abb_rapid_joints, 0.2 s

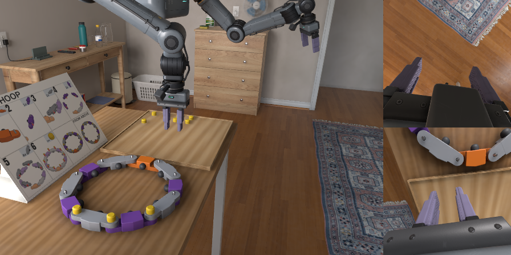R joints 78 85 -110 110 -60 -11 10, 316 -482 146, 0 0 -100, -98 -19 0, 34. L joints 39 17 -14 83 17 -108 22, 639 354 315, 21 28 -94, 57 -81 -11, 94. Torso joints 557. Base. Camera 762 -1337 561, -37 84 -40, 91 41 2
T_ROB_R: MoveAbsJ [78.0,85.4,-110.1,109.5,-59.8,-11.2,10.2], vmax, fine, tool0;
T_ROB_R: g_MoveTo 33.7;
T_ROB_L: MoveAbsJ [38.9,16.8,-14.3,82.8,16.6,-108.1,21.8], vmax, fine, tool0;
T_ROB_L: g_MoveTo 94.0;
Set_torso [556.8];
Set_base [0.0,0.0,0.0];

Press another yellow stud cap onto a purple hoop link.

T_ROB_R: MoveAbsJ [79.5,81.7,-115.5,117.0,-57.7,-16.6,19.6], vmax, fine, tool0;
T_ROB_L: MoveAbsJ [39.1,16.8,-14.3,82.8,16.6,-108.2,21.8], vmax, fine, tool0;
Set_torso [555.9];
Set_base [-0.2,0.1,0.0];
